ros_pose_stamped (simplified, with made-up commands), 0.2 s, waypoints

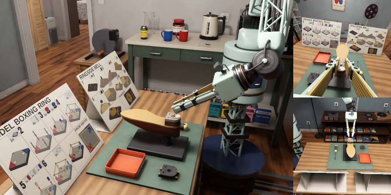R 703 -551 1033, -29 -76 -58, -94 35 0, 24. Base. Camera 1602 -733 1505, -90 5 -43, 6 100 1
pose: {position: {x: 0.7033, y: -0.5509, z: 1.0333}, orientation: {x: 0.505, y: -0.730, z: 0.262, w: 0.379}}
gripper: {position: 0.0243}
base: {forward: 0.0000, left: 0.0000, turn_left: 0.000}

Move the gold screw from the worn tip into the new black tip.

pose: {position: {x: 0.7027, y: -0.5525, z: 1.0304}, orientation: {x: 0.508, y: -0.726, z: 0.266, w: 0.380}}
base: {forward: 0.0000, left: -0.0003, turn_left: 0.000}
